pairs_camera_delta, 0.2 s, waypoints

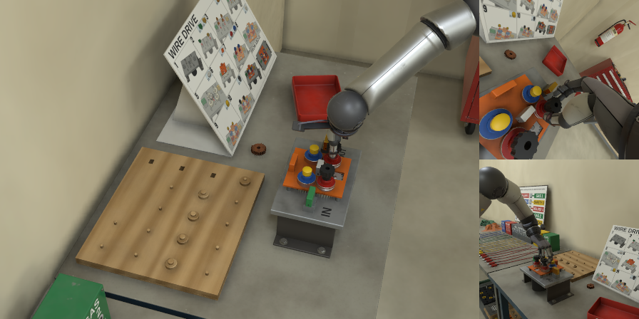R 194 -29 1348, 0 72 70, 18 -69 70, 35, tips 12 16 104, 20 63 105, 5 63 105, -8 34 55. Base. Camera 1075, 1 -71 -70

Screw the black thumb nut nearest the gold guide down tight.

rotation rx=+0.1 ry=-23.6 rz=-23.1 grip=+1 thumb thumb_x=+0 thumb_y=+1 thumb_z=+0 index index_x=+0 index_y=+0 index_z=+0 middle middle_x=+0 middle_y=+0 middle_z=+0 ring ring_x=+0 ring_y=+0 ring_z=-1 | base forward=+0 left=+0 turn_left=+0.0
